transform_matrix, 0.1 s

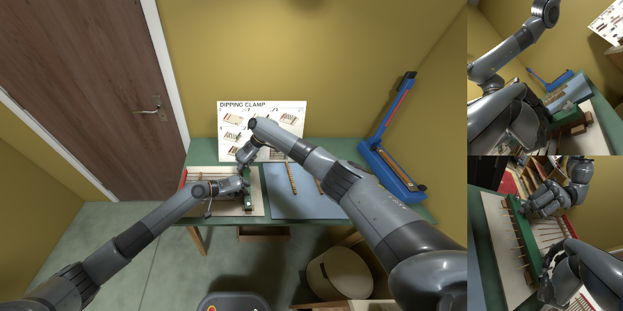R 658 -55 44, 20 0 -98, -52 85 -10, 5, tips 17 31 107, 25 62 108, 6 44 75, -13 40 67. L 510 -50 51, 20 -58 -79, -26 75 -61, 0, tips 23 -44 81, 24 -50 125, 6 -44 75, -13 -40 67. Base. Head 0 46. Camera 154 1 650, 69 0 -73, 0 -100 0
right matrix: -0.832 -0.520 0.195 0.658 -0.529 0.848 0.004 -0.055 -0.168 -0.100 -0.981 0.044; gripper: 0.005; thumb: 0.017 0.031 0.107; index: 0.025 0.062 0.108; middle: 0.006 0.044 0.075; ring: -0.013 0.040 0.067
left matrix: -0.945 -0.260 0.197 0.510 -0.326 0.749 -0.577 -0.050 0.002 -0.609 -0.793 0.051; gripper: 0.000; thumb: 0.023 -0.044 0.081; index: 0.024 -0.050 0.125; middle: 0.006 -0.044 0.075; ring: -0.013 -0.040 0.067
base: 0.000 0.000 0.000
head: 0.001 0.798

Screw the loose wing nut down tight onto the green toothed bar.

right matrix: -0.900 -0.387 0.202 0.660 -0.399 0.917 -0.021 -0.055 -0.177 -0.100 -0.979 0.044; gripper: 0.004; thumb: 0.017 0.032 0.108; index: 0.025 0.061 0.109
left matrix: -0.946 -0.262 0.193 0.510 -0.325 0.754 -0.570 -0.050 0.004 -0.602 -0.799 0.044; thumb: 0.023 -0.044 0.080; index: 0.024 -0.047 0.123
